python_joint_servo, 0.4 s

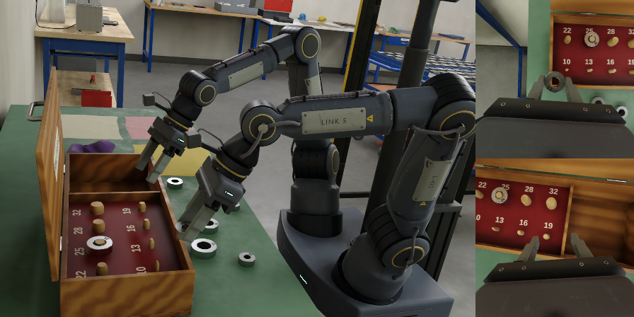R joints -43 26 -27 91 -14 42 11, 557 -82 151, 49 11 -87, 22 -97 0, 65. L joints -4 11 6 94 -28 52 14, 526 227 181, 47 -3 -88, -6 -100 0, 41. Torso joints 424. Base. Camera 715 956 616, -32 -88 -37, -95 29 12
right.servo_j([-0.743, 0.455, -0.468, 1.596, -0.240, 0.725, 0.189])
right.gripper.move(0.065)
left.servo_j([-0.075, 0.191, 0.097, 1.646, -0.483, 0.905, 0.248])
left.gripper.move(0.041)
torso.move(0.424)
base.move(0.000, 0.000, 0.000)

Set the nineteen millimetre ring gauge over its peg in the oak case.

right.servo_j([-0.699, 0.253, -0.498, 1.785, -0.290, 0.683, 0.101])
left.servo_j([-0.206, 0.280, 0.133, 1.613, -0.564, 0.929, 0.413])
left.gripper.move(0.031)
